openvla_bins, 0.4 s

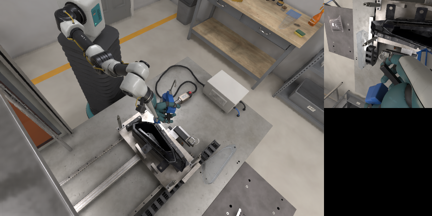R 58 11 754, 96 4 27, -22 71 67, 62, tips 18 22 125, 21 112 118, 3 86 128, -17 76 121, -32 88 109. Base. Camera 1182, 11 -50 -86

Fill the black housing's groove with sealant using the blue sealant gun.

143 145 154 120 133 119 126 128 128 128 128 128 128 128 128 128 128 128 128 128 128 128 128 128 128
